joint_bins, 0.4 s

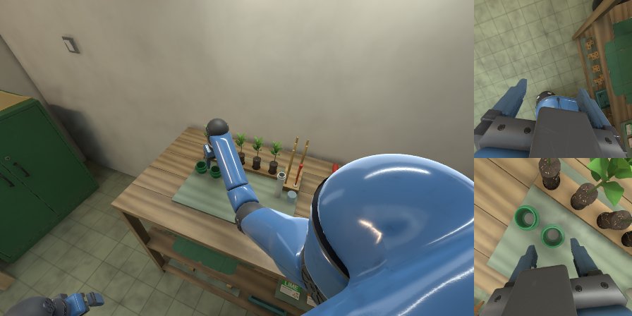R joints 16 36 84 0 -105 -1, 653 -381 108, 25 -7 -97, -27 -96 0, 64. L joints 1 0 121 0 -106 -1, 466 219 22, 26 0 -97, 0 -100 0, 94. Torso joints 606. Base. Camera 95 -52 737, 57 -46 -68, -62 -78 0

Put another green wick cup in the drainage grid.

128 127 123 128 134 128 173 128 128 128 128 128 128 255 128 128 128 128
